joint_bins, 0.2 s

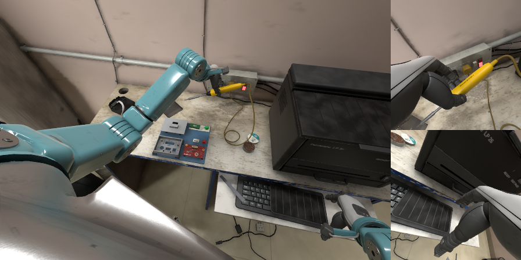R joints 2 29 -19 123 8 -75 31, 412 -232 68, 0 0 -100, 100 0 0, 96, tips 15 -12 123, 21 106 124, 4 106 125. L joints 38 20 -16 87 19 -71 48, 629 239 166, 18 -37 -91, -91 -42 -1, 19, tips 14 -28 124, 20 -61 125, 4 -63 125. Torso joints 329. Base. Head 31 53. Camera 123 38 626, 51 31 -80, 52 -85 0

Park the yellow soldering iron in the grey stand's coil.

128 128 128 128 128 128 128 255 128 128 128 128 128 128 128 128 128 138 128 132 104 126 148 124 10 128 128 128 128 128 128 128 128 128 128 128 128 128 128 128
